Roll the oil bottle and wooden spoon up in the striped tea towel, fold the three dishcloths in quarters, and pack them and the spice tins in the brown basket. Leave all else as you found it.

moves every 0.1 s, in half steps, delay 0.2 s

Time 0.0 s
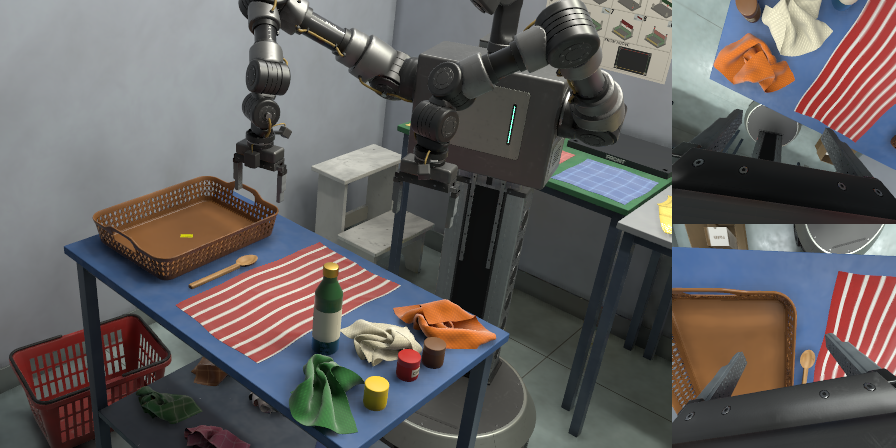C528 R466706671500600500588500453110e462597719 L558684609500600500412500547110e614581607

hold
B502500494
B508500480
R499500502 B515499462
B521499448
R495504502 L493502501 B524499441
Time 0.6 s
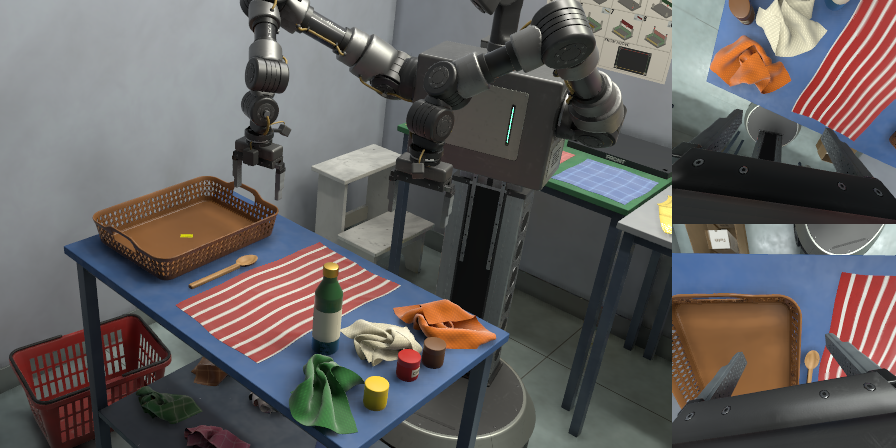C528 R464705675500600500586500449110e462597721 L553684609500600500414500550110e611581606

B524499442
B521499448
B515499461
B508500480
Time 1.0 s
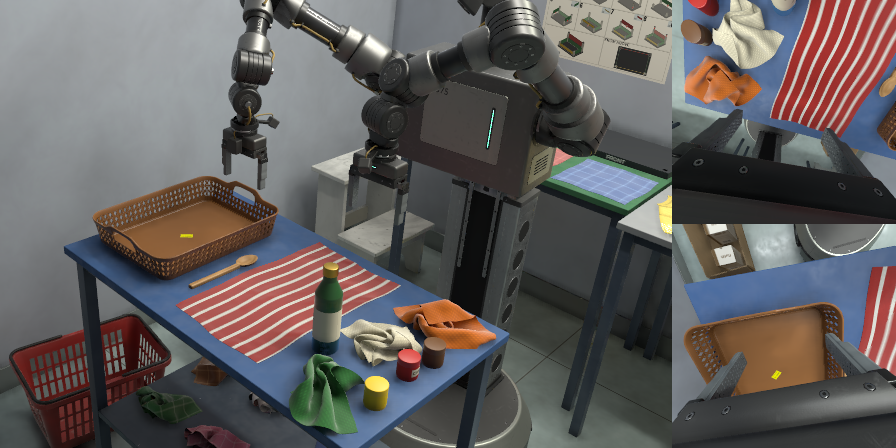C528 R454706692500600500576500435110e461597738 L530684612500600500423500564110e588581599

R503498499 L504498500
R505498496
hold
L501500498
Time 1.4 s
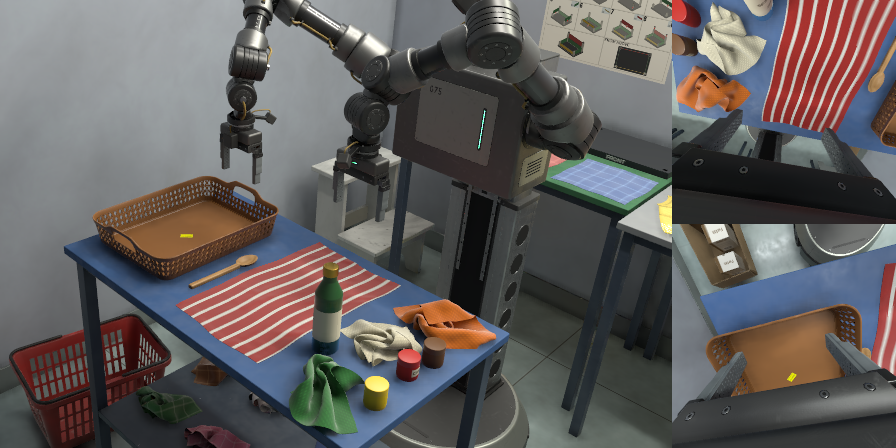C528 R452706698500600500573500431110e461597746 L524684614500600500427500568110e578581598

R497500501
hold
hold
hold
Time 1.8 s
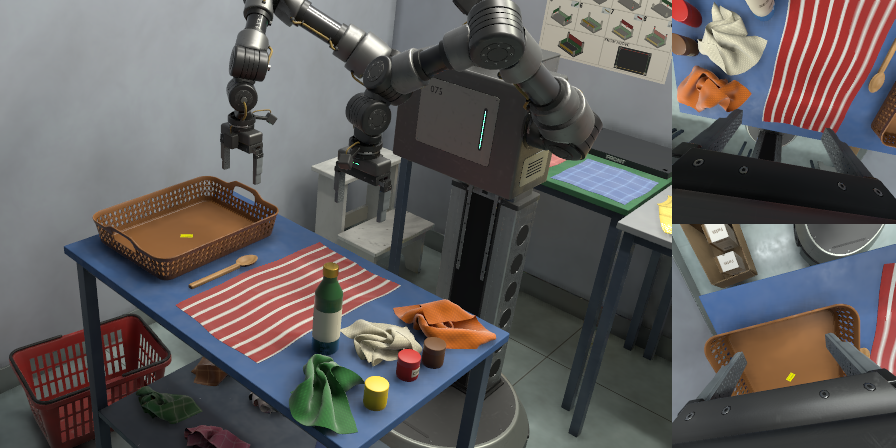C528 R452706698500600500573500431110e461597745 L524684614500600500427500568110e578581598

R500470500
R496442503
R498428504
R498428504
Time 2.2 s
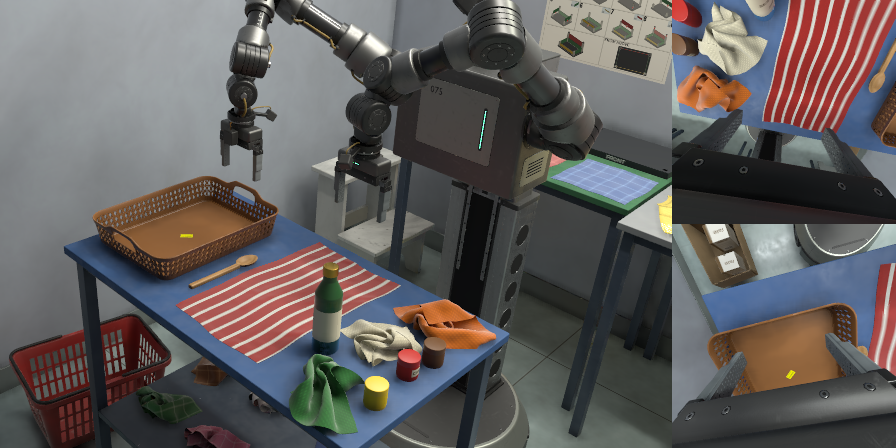C528 R452702697500600500573500431110e462596746 L524684614500600500427500568110e578581598

R496430503
R497430501
R497430501
R496436503
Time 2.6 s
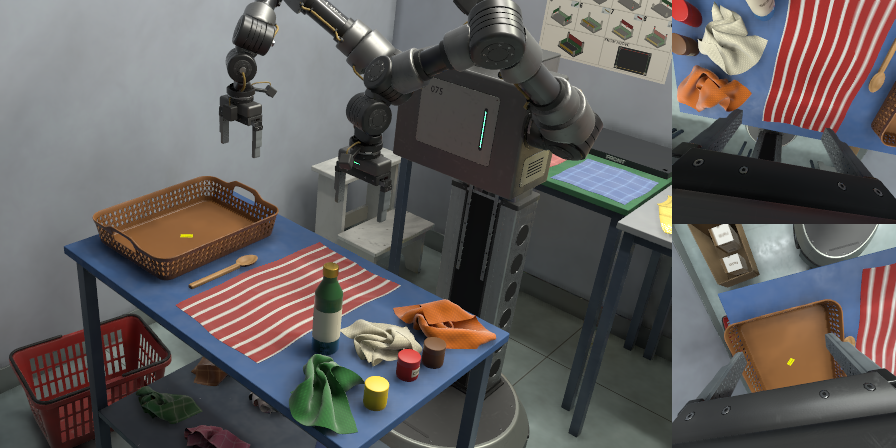C528 R451686698500600500573500431110e468587750 L525684614500600500427500568110e578581598

R499458502
hold
hold
hold
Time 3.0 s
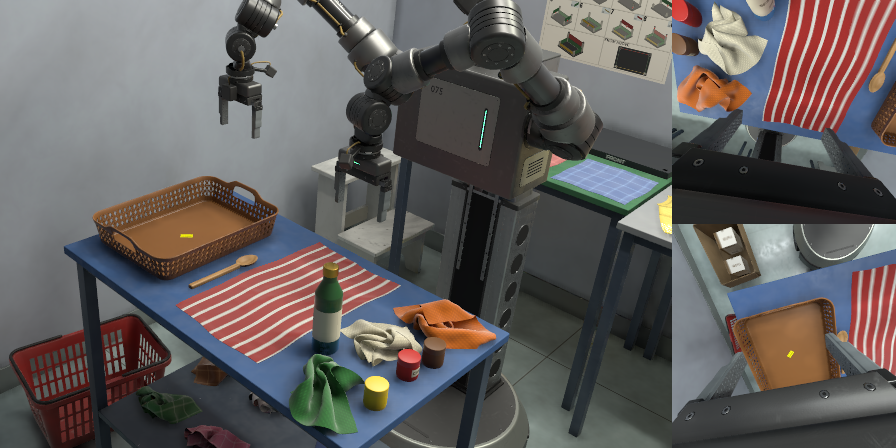C528 R451675699500600500573500431110e474581752 L525684614500600500427500568110e578581598

hold
hold
R502498501
R500498504
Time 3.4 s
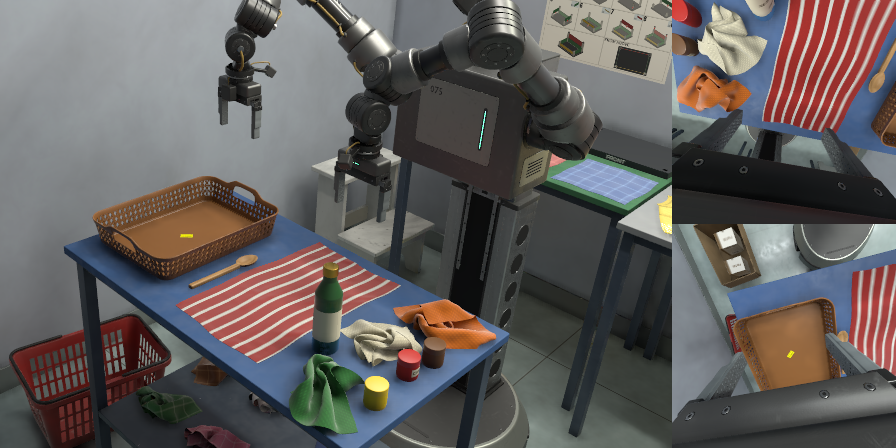C528 R450676699500600500573500431110e474581752 L524684614500600500427500568110e578581598

R499498511498500499500
R500498516497502496500
R504496522496502495500e507504529
R504496527494500494500e512502536
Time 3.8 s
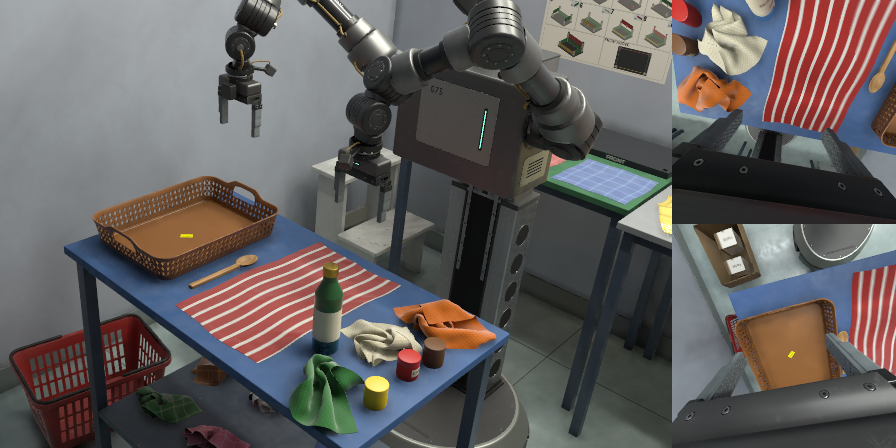C528 R450675700501600499573499431110e474581754 L525684614500600500427500568110e578581598

R507498529492500494500e512506541
R508498532492500494500e512512545
R512500533491500491500e514516551
R515504535488500489500e515522556
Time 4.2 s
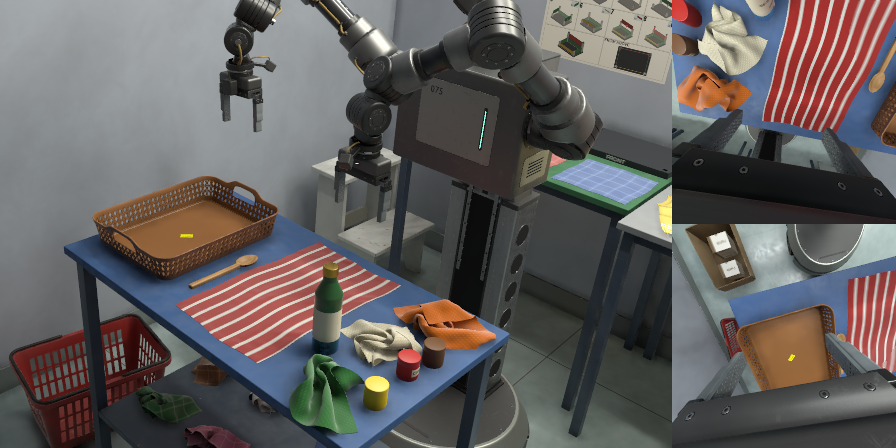C528 R452675706505600494572492431110e476583761 L525684614500600500427500568110e578581598

R519506533486498488500e515526560
R524508531484496487500e514532558
R529512527483494486500e513540559
R533516520479492484500e512546559
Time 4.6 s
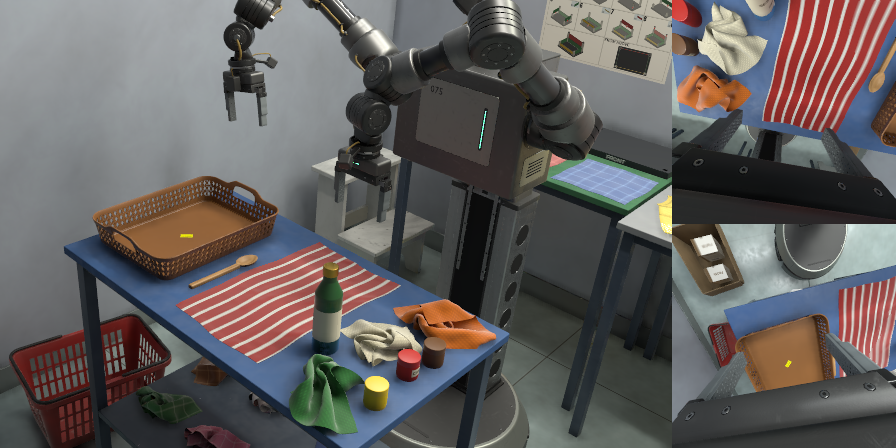C528 R455675713513598484572480433110e479587773 L525684614500600500427500568110e578581598

R535518512477490483500e509552555
R536520506475486484500e506562553
R527526496472480489500e499572545
R516534483466474495500e489588537
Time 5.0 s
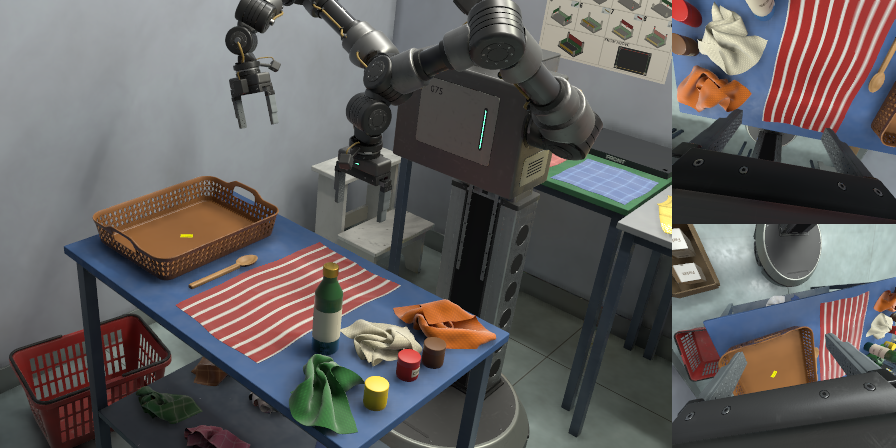C528 R462679717526592470572461443110e482597787 L525684614500600500427500568110e578581598

R502542471461468502500e480600525
R491548457459464510500e471608512
R493554442458460514500e463610494
R498550428459456517500e457602475
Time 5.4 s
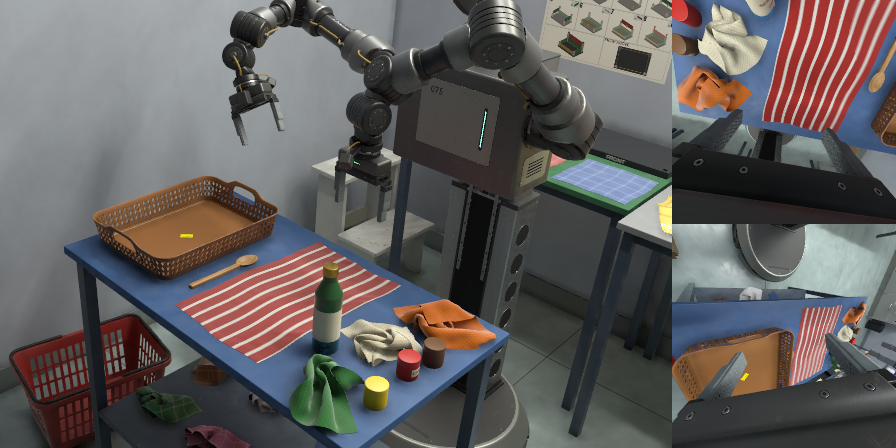C528 R464687713536581453581448472110e480616795 L525684614500600500427500568110e578581598

R502544417461452522500e451594456
R507540406462448525500e449586443
R512534402463448528500e447570430
R515526397463444530500e448556415
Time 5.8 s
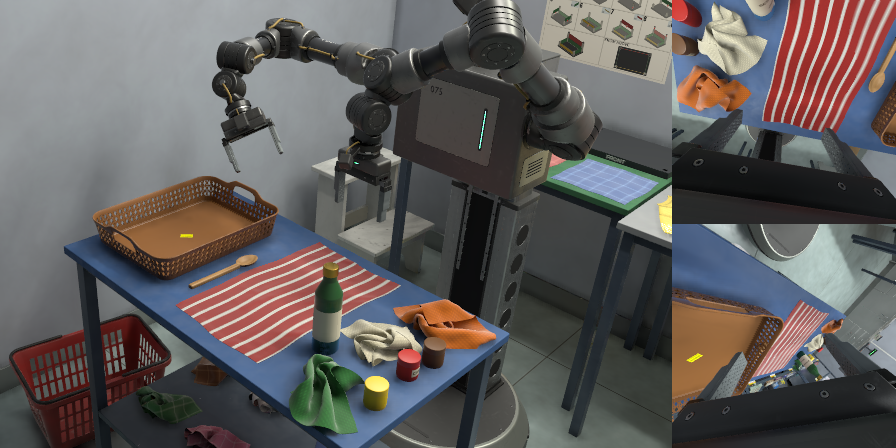C528 R464697696544570444589458517110e471638790 L525684614500600500427500568110e578581598

R516520398467444532500e448534406
R519512397469442536500e451518397
R520504399472440539500e455504390
R520500408474440540500e459486390
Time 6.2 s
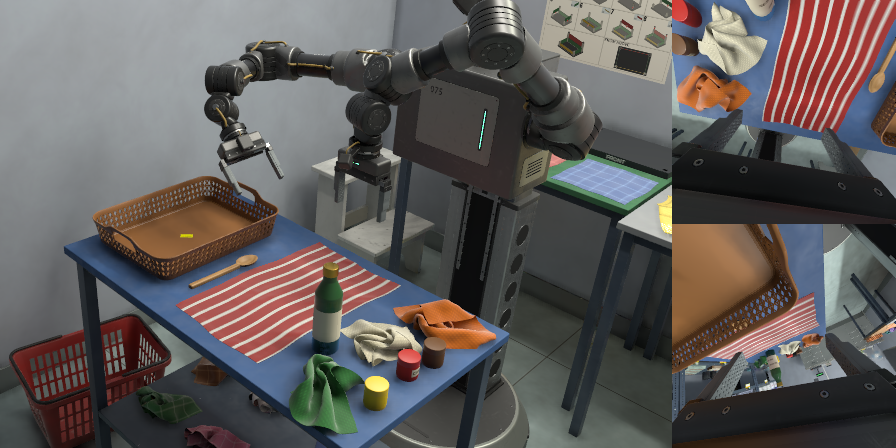C528 R467703674552566446578488561110e459651772 L524684614500600500427500568110e578581598

R519498415477440542500e468468390
R517498425482440542500e476456392
R517498439486440543500e485448397
R513500450491440543500e492440400
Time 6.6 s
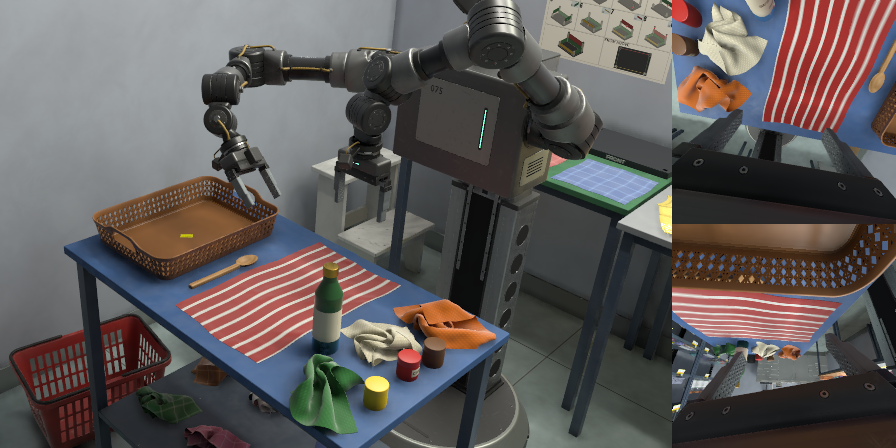C528 R471703655553573458541521589110e451648748 L524684614500600500427500568110e578581598

R505498462494442540500e500432407
R497498471499446540500e508428413
R489494478502450539500e514424423
R481490485502454538500e519428435
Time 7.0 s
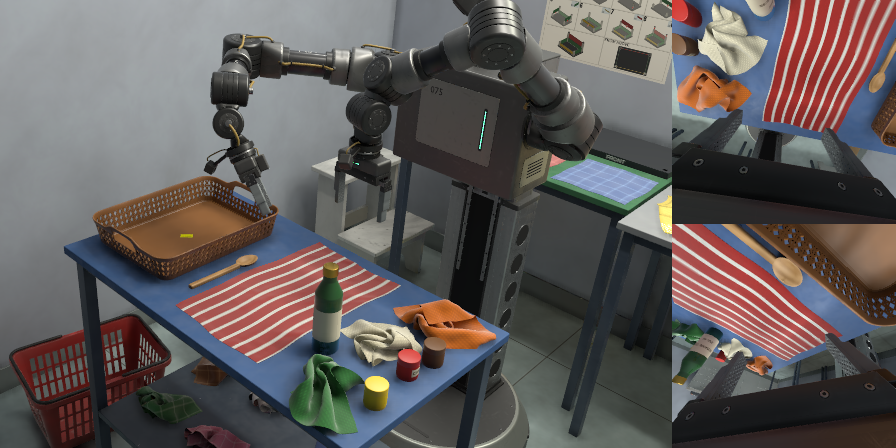C528 R473703645544586475491532594110e449636726 L525684614500600500427500568110e579581598

R473484490503456536500e522432442
R469482495505462532500e525436450
R468478496507468529500e526442455
R469478499506472526500e527446462
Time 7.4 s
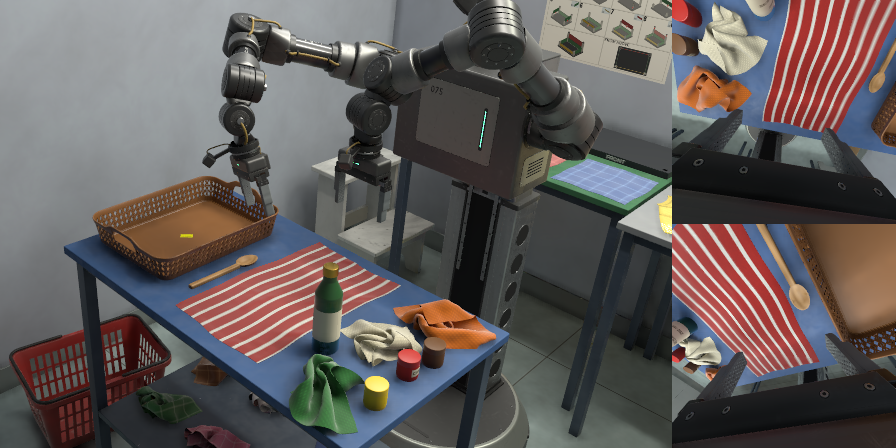C528 R468701642524596489452522585110e453620711 L525684614500600500427500568110e578581598

R469476499506476523500e526452469
R473478499505480521500e523460474
R479482500505484516500e519470481
R484484500505490512500e515478485
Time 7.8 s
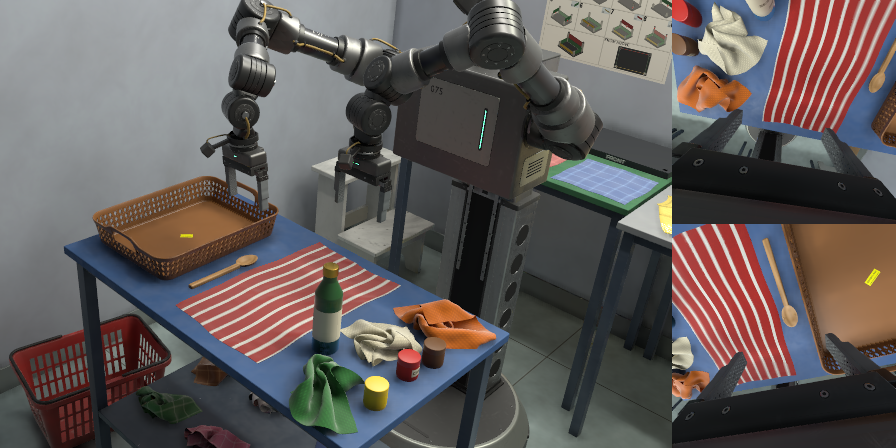C528 R461696641508600497433508574110e458608703 L525684614500600500427500568110e578581598

R488490501503494506500e509486491
R495496502
hold
hold
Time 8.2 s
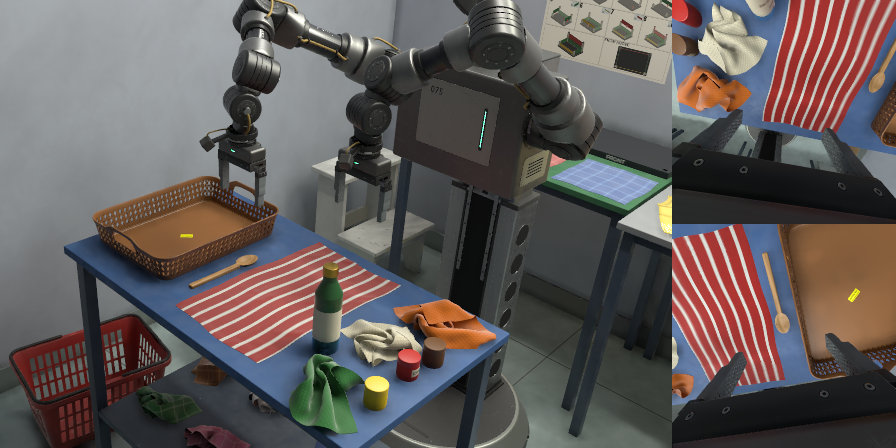C528 R458693641501600500427500569110e461603700 L525684614500600500427500568110e578581598

hold
R498518495503500504460 L497514480488498509475
R496536491504500505460 L492528460478498520500
R493546487504500505460 L491534450473498524500
R491544486503500504460 L491532450472498523500
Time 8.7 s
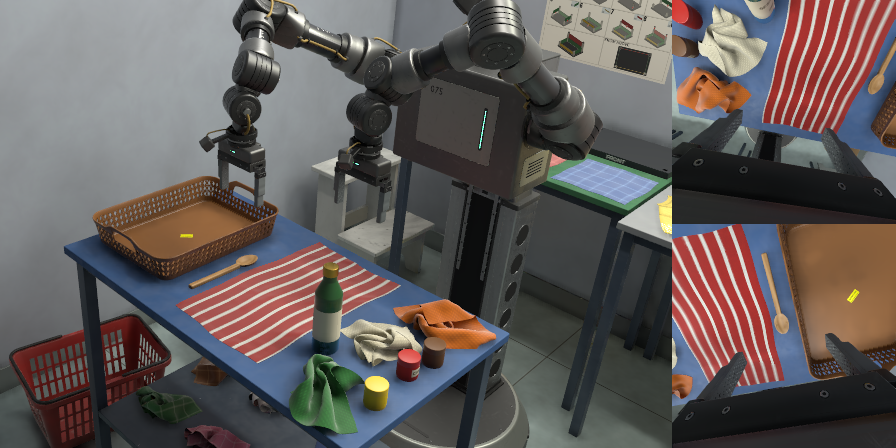C528 R458694641500600501427499569110e461604699 L524685612498600497426500568110e578581598

R495544488504500505460 L490532451472498523500
R494542490503500506460 L491530454472498523500e481522497
R494542490503500506471 L492530452472498523500e477534488
R493542487503500504500 L493530451473498524500e475544484
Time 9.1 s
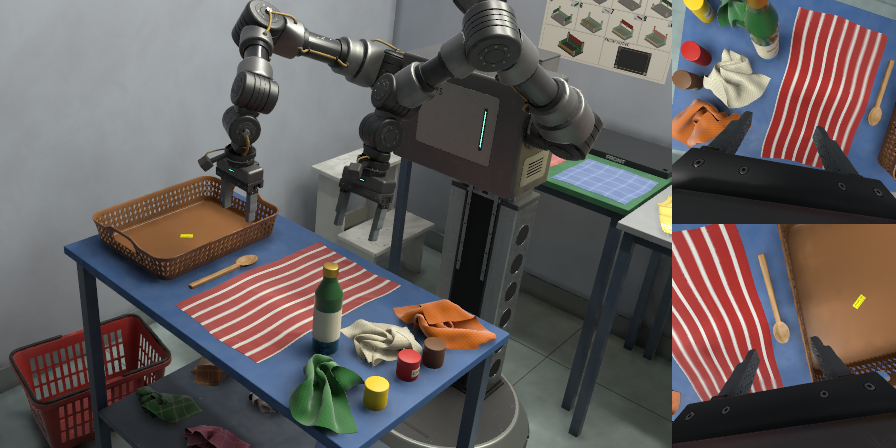C528 R456704638497600504427495569065e462610692 L522693602481595477425501566085e576583598

R493544487503500504500 L493530451473496524500e472552485
R492544489504500505500e500544475 L492528452472496523500e467558489
R492544489504500505500 L491528454471498525500e464566492
R494544490504500505500 L491528454472498523500e463570494
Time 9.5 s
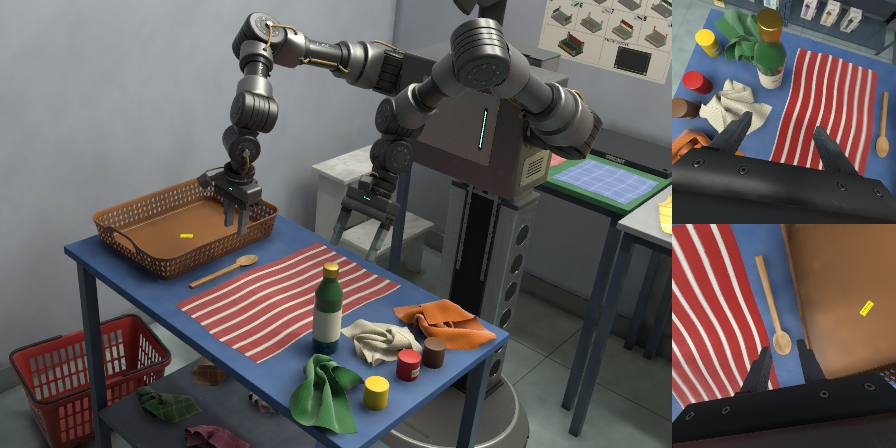C528 R455714636493600506428491568036e463616686 L520699591465584458424501565085e571592595

R494544490503498506500 L493528453472498523500e461576502
R495542488503498506500 L493528453471496525500e455576517
R493542487504500505500 L495528454471496525500
R492540489503502504500 L495524459474498523500
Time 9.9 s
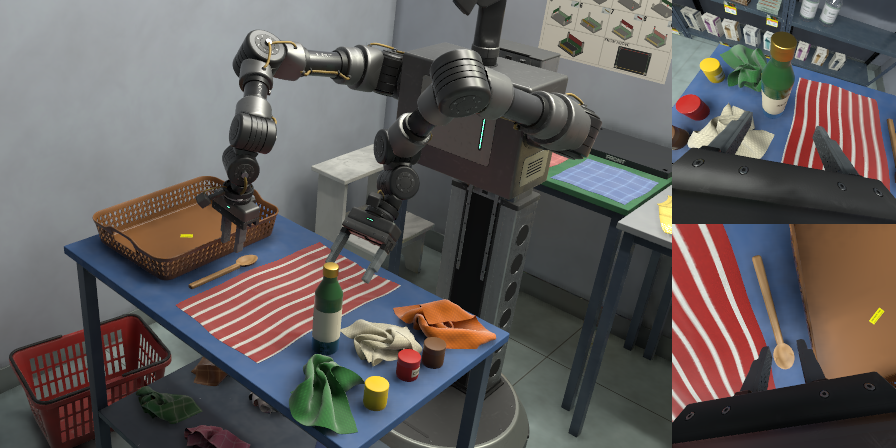C528 R453723634490599510428486568036e464624680 L518705581453566442423501563085e564606593

R496526495501500503500 L495514475483500514500
hold
R503498499
hold
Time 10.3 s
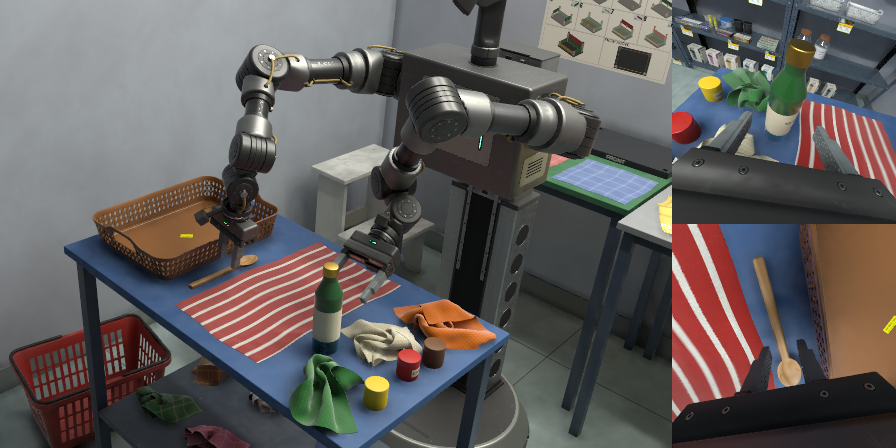C528 R452731632487598512428482567036e466630675 L517710573445548432422500562085e556620599

R500500500 L499502497
R500506500497500496500 L491508488
R500510500494500494500e488512518 L484512480e512520470
R500510500494500494500e484520521 L481516476e519524456
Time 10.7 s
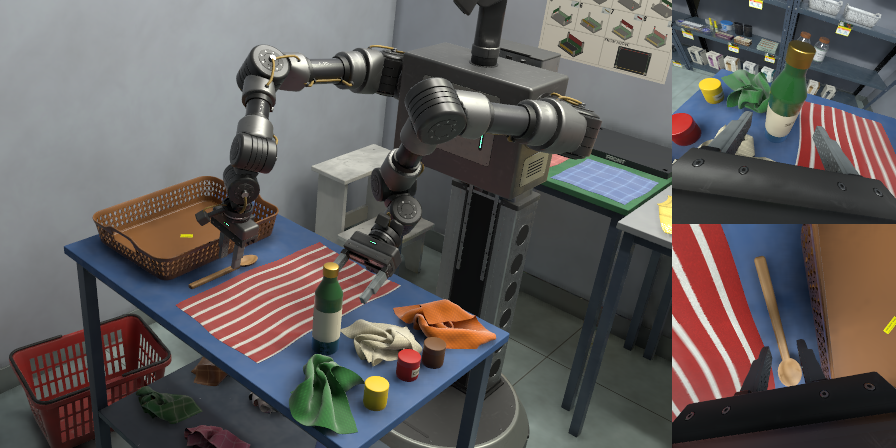C528 R452731631487598512428482567036e466630675 L517710573445547431422500562085e556621599

R500510500495502493500e484520521 L482516474500500500500e521532452
R501510498493500492500 L482514474e523530453
R502512501492500494500 L484516475e520524463
R502512501494500494500 L483516477e521520466
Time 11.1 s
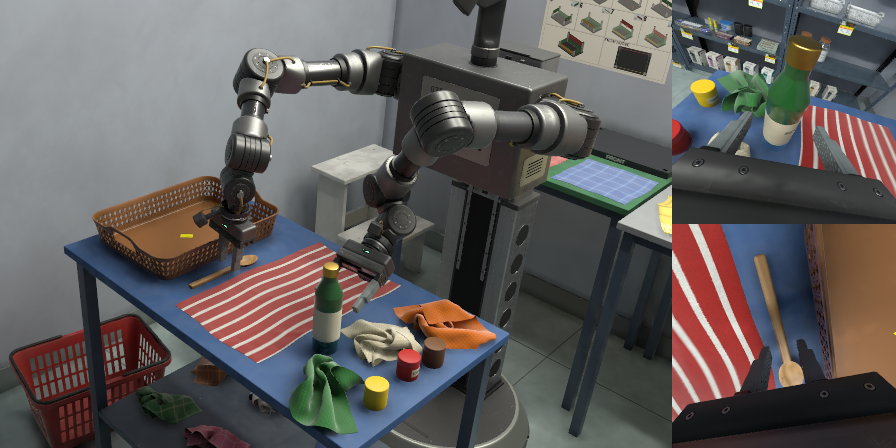C528 R452733631491599508428488568036e463634679 L513713568446547430421500562085e559625591

R500510500495500493500 L481514476e521522466
R499510497493500492500 L482516474e518520471
R501510498492500494500 L483514477499500502500
L490508485
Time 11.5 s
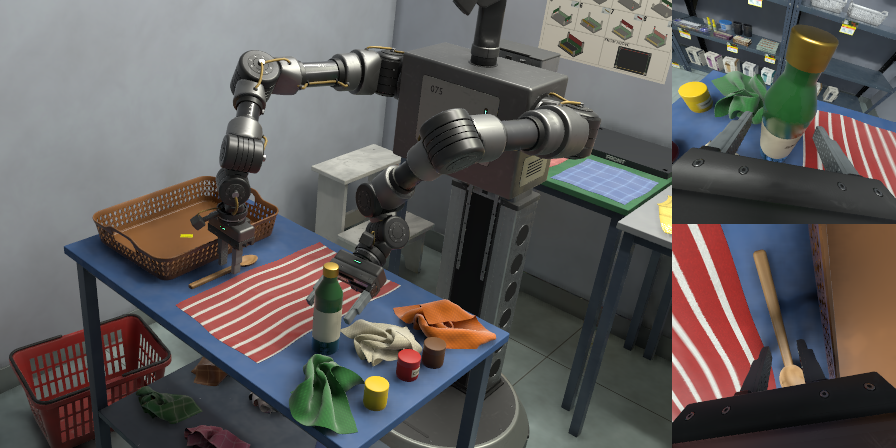C528 R452736631496600503427495568036e461636682 L509717563446547430421500562085e563630583

hold
hold
hold
R500500500500500500464 L500500500500500500460
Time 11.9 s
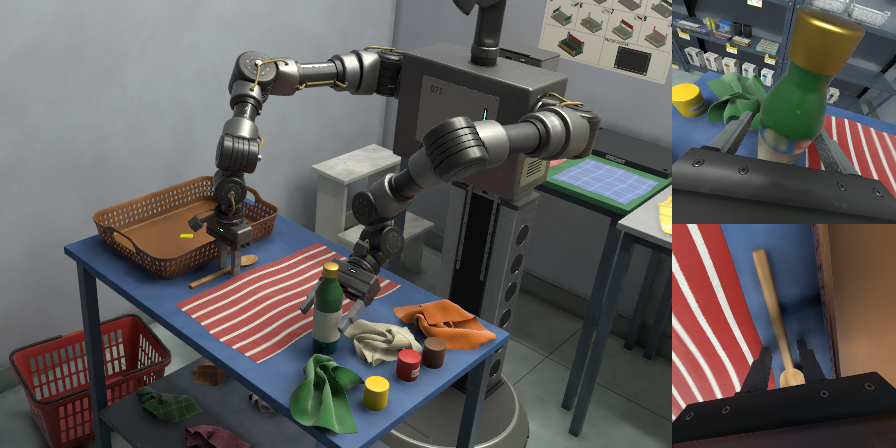C528 R452737631499600500427500568036e460637685 L507719559446546430421500562085e565632581

L500500500500500500460
L500500500500500500460
L502500501500500500460
L502498501500500500460
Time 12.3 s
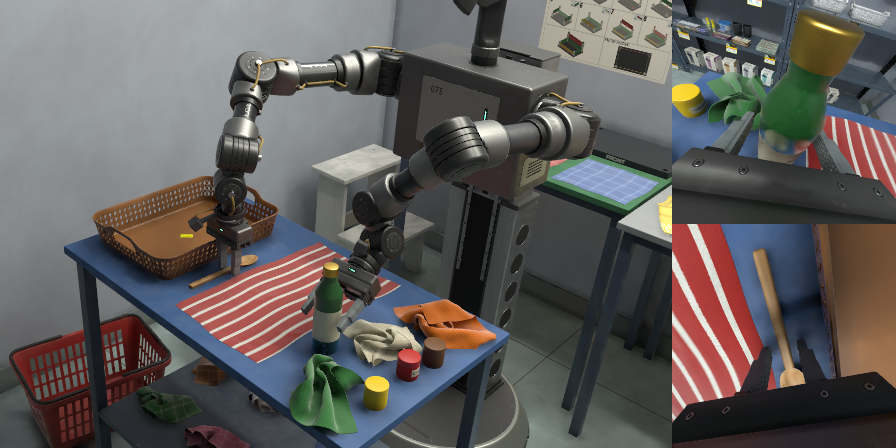C528 R452737631499600500427500568035e460637685 L507719559445546430421500562073e565632581

L500500500500500500490
L500500500500500500490
L500500500500500500490
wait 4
R510480499501508498500
R517460498501516498500
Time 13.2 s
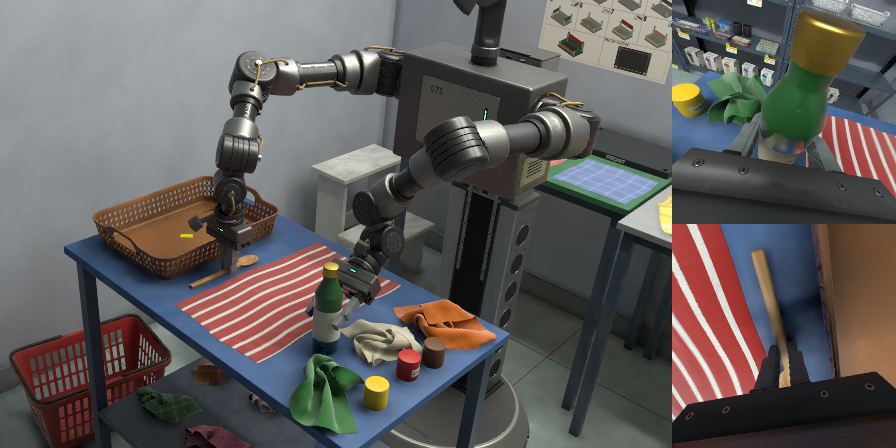C528 R452737631499600500427500568013e460637685 L507719559445546430421500562057e565632581

R520450497500518500500
R522454496501520498500
R531472496501526498500
R541490495500534500500
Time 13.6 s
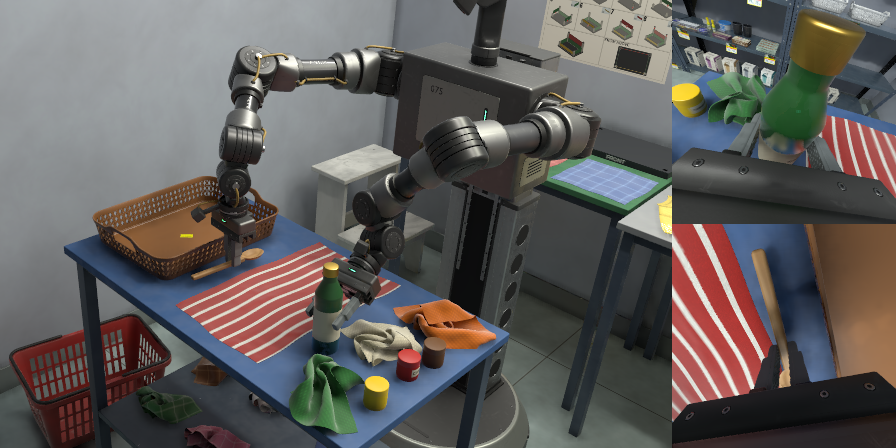C528 R455730631500600500434500575013e459633686 L507719559445546430421500562057e565632581

R547500498500536500500
R548502496500536500500
R548502496501536498500
R546502495501536498500
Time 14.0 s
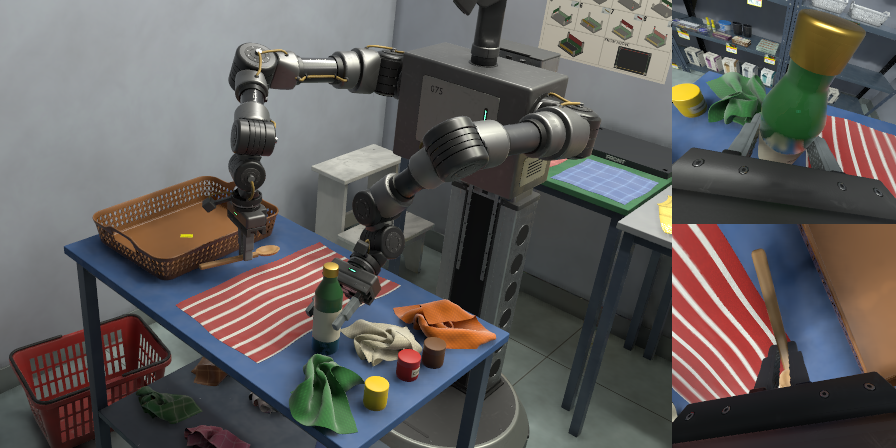C528 R463727630500600500453500588013e459632686 L507719559445546430421500562057e565632581

R546500495500538500500
R548500494500538500500e509498484
R548502496501536498500e513484480
R548502496501536498500
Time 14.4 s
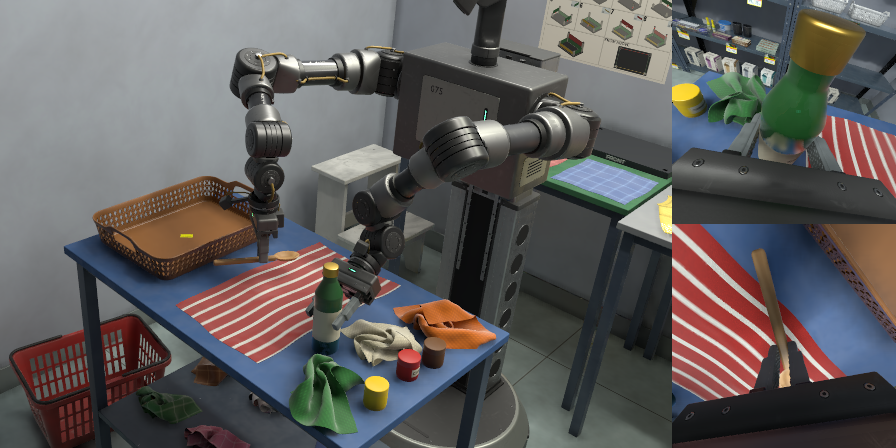C528 R473727629500600500479500598013e460635684 L507719559445546430421500562057e565632581

R548500496500538500500
R545500497500538500500
R548500496502536501500e515496476
R548500494501536498500e519488474
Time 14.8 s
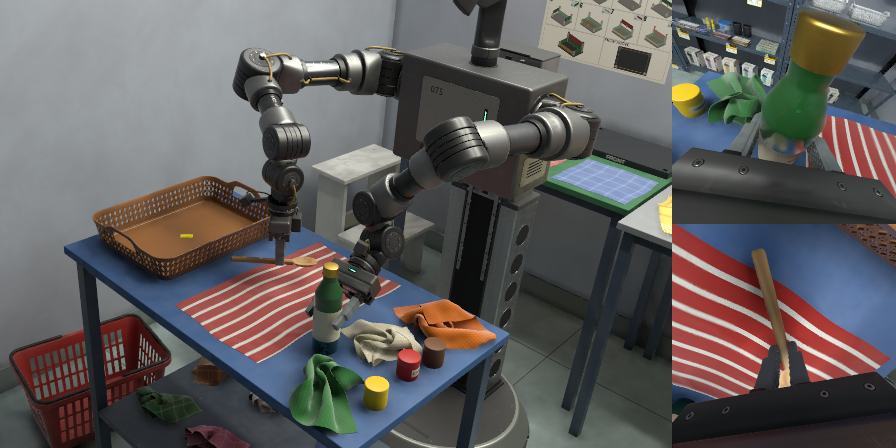C528 R484727628501600500507500600013e463634680 L507719559445546430421500562057e565632581

R548500496500536500500e518494475
R547502498500536500500
R546502495500538500500
R546500495500538500500
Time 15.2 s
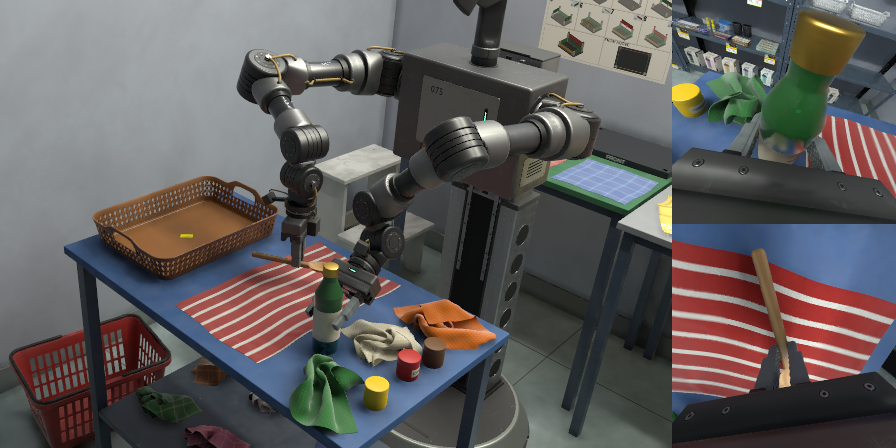C528 R494728627500600500534500594013e466633675 L507719559445546430421500562057e565632581

R548500496501536498500e520496475
R545504497501534498500e524488472
R531516496500524500500e519500478
R519530499500512500500
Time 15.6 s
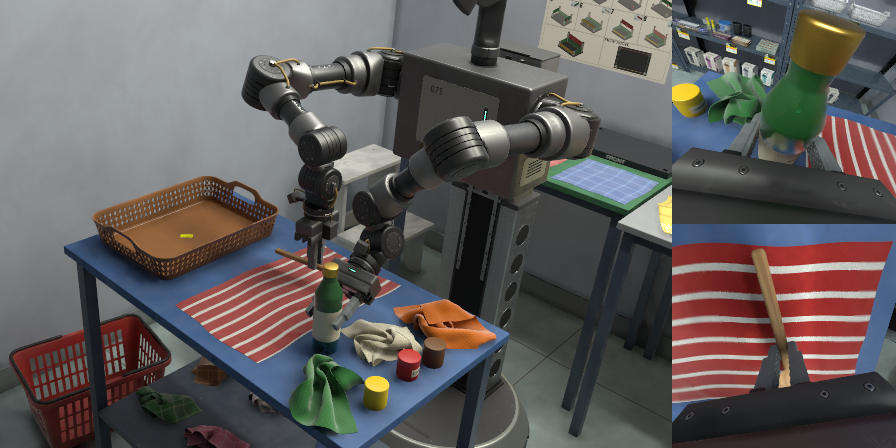C528 R504728626501600500558500581013e470634670 L507719559445546430421500562057e565632581

R511538501500506500500
R506536501
R504522500500502500500
hold
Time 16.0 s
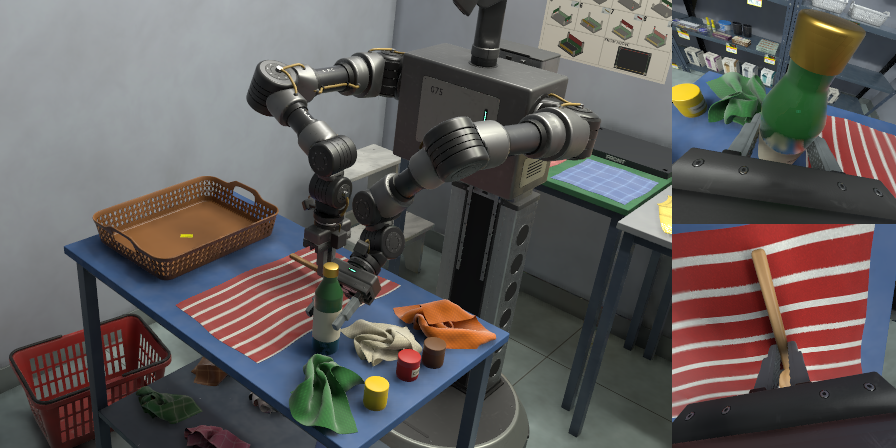C528 R509734626501600500568499573013e472637666 L507719559445546430421500562057e565632581

hold
hold
R500498500500500500519
hold
R499500502
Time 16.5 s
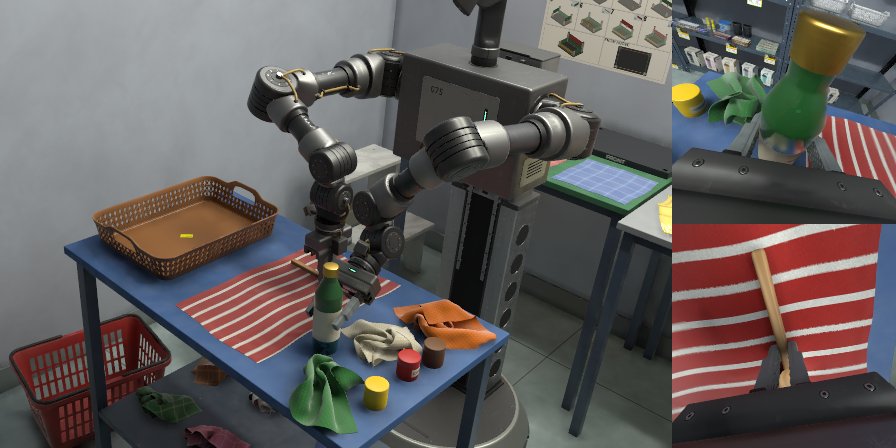C528 R510736626501600500569499573013e473639666 L507719559445546430421500562057e565632581

hold
hold
hold
hold
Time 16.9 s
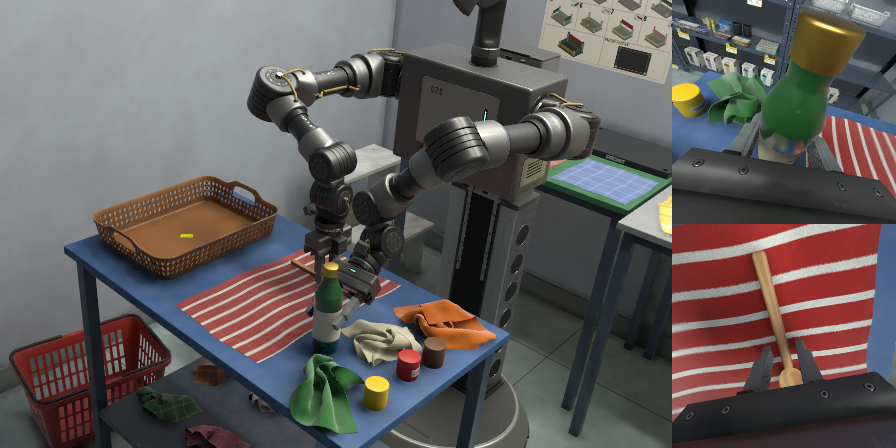C528 R509736626501600500569499573032e473639666 L507719559445546430421500562057e565632581

hold
R501482503 L499476506
R499462506499500502500 L496450512
R498454508 L495434513500500500500
R500458513 L496438516502498501500
R497474528 L498460521511492501500
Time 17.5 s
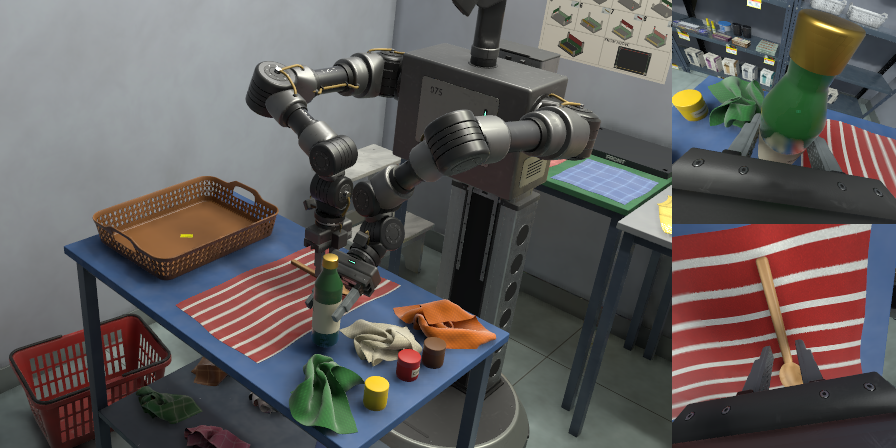C528 R509731627500600500569500573032e472636666 L506713561445547430421500562057e565629582

R492490541 L497486526522484501500
R490500549 L496500529529480502500
R490500552 L496500532528480503500
R492500553e478494532 L498498533528482503500
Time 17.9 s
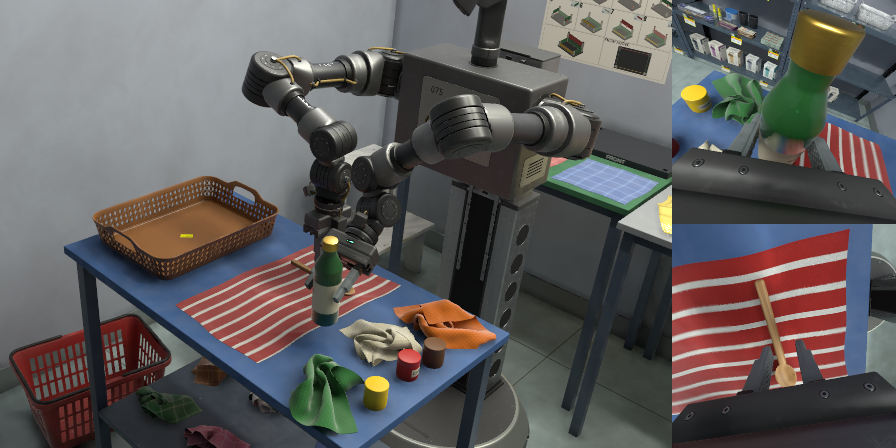C528 R508727633500600500569500573032e469632671 L506707566451555432416493555057e565622583

R493500551 L500496534529482502500
R491500550 L498498533529480502500
R489500551 L498498533528480503500e498486508
R489500551 L497498535528480503500e499476511
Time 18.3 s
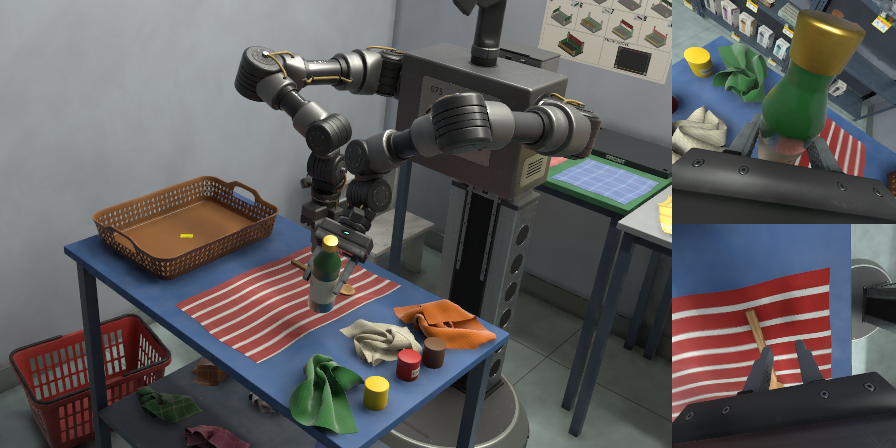C528 R506727644500600500569500573032e464632678 L505707573459568439410481539057e566620583

R491500550 L497496535529480502500e501480507
R493500551 L497498535529482502500
R491500550 L498498533529482502500
R491498550 L498498533529480502500
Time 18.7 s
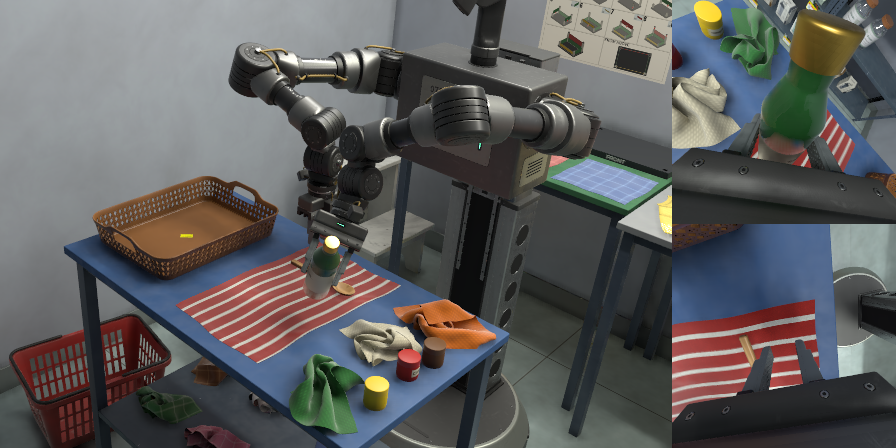C528 R504727655500600500569500573032e460632685 L504707580467579449406473520057e566617584

R492500545 L497498535529480502500
R496500529 L494504536528482503500
L492510536526482503500
R502500501 L493514535526482503500
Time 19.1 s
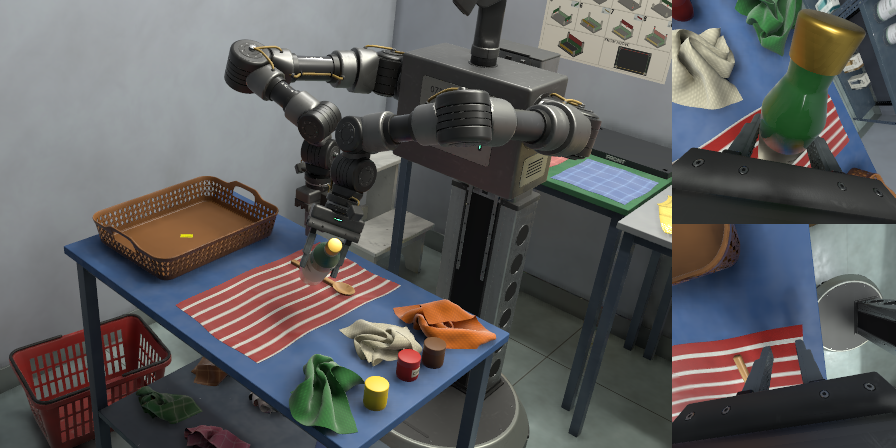C528 R502727665500600500569500573032e456632694 L503707587472589463405470500057e567618583

R502500501 L493514535528482503500
L493512535529482502500
L492512536529482502500
L492512536526482503500
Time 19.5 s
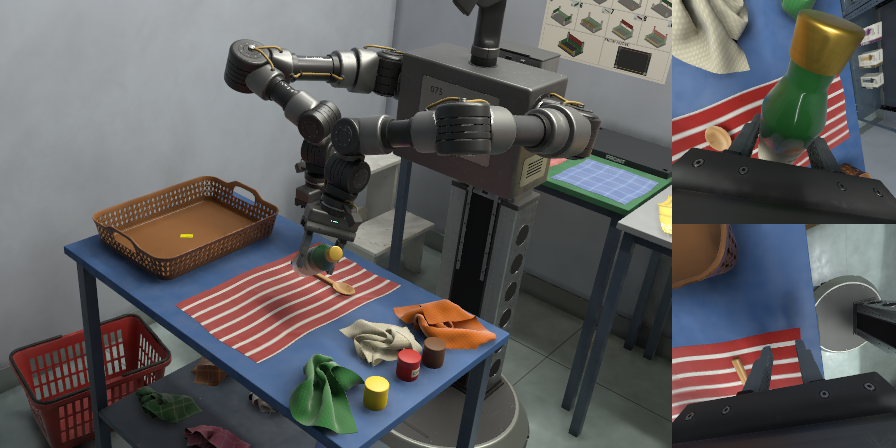C528 R502727666500600500569500573032e455632695 L502711595475594478407470480057e567622581

R502498501 L492512536526482503500
L492512536529482502500
R502500501 L492512536529480502500
R502500501 L492510536528480503500
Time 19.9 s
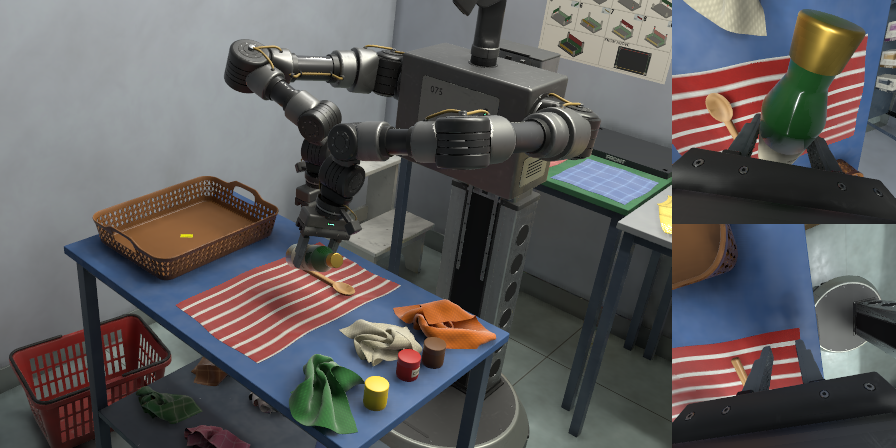C528 R502727666500600500569500573032e455632695 L500714602475597494411475462057e567628579

L492510536528482503500
R503500504 L492510536526482503500
L492510536526482503500
L490510535529482502500
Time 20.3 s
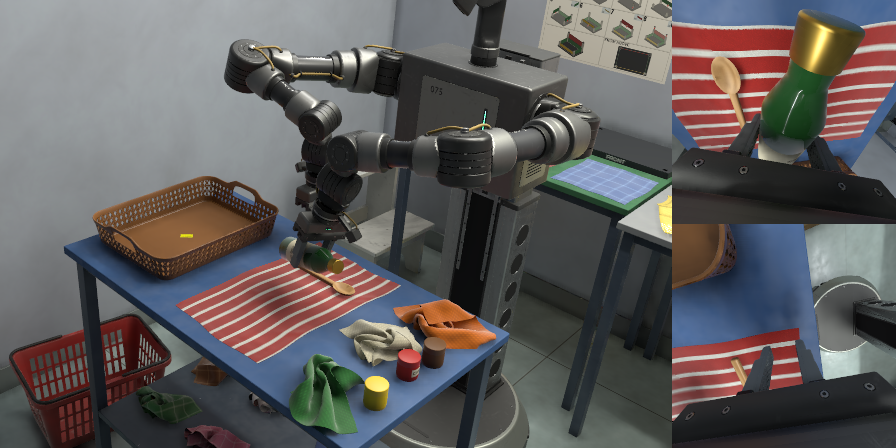C528 R502727666500600500569500573032e455632694 L498717610474596510418483445057e569635576

R502498501 L491510534529482502500
L491510534528482503500
L492512532525484504500
R502500501 L495522522515490501500
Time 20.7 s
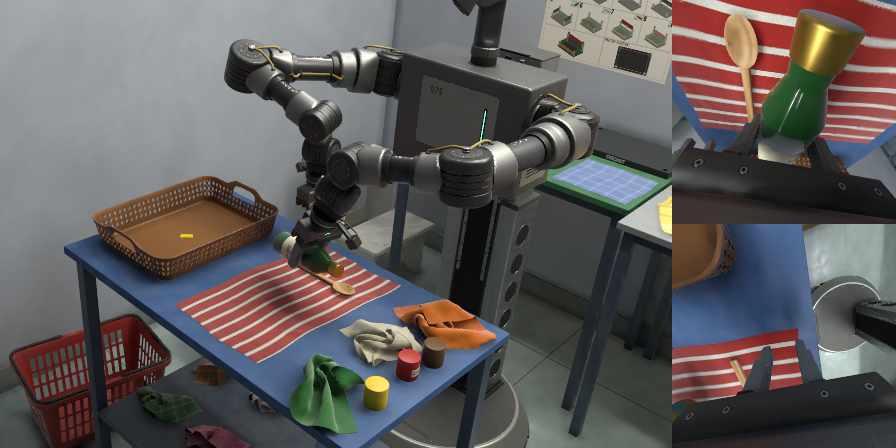C528 R502727667500600500569500573032e455632694 L495720618470592526427495432057e570643574

L498536508
L499542502
L502540501
L502524501
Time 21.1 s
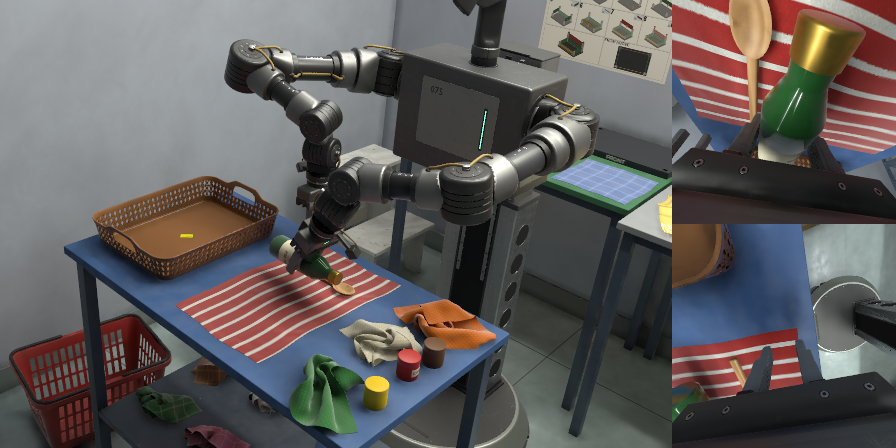C528 R503727667500600500569500573032e456632694 L494727621467589532431501427057e571651574

L503506499
hold
hold
hold
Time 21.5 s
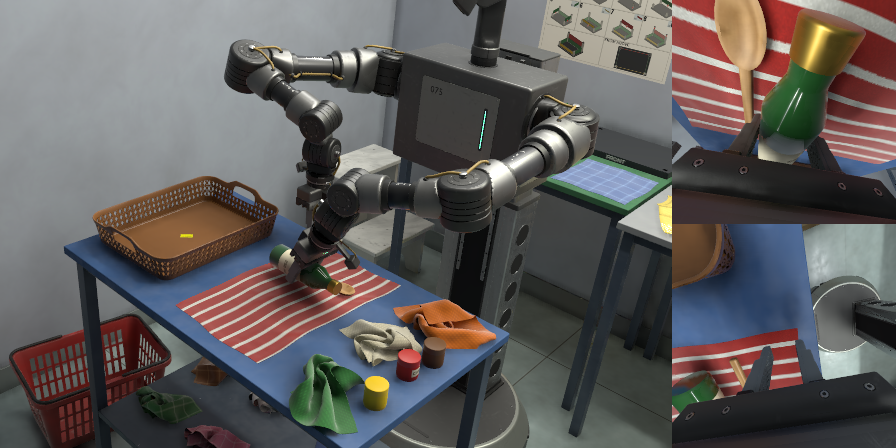C528 R503727667500600500569500573032e456632694 L494732622467589532431501427057e571655574

hold
L500498500
L500502500
L502504501
L502504501
L501504498
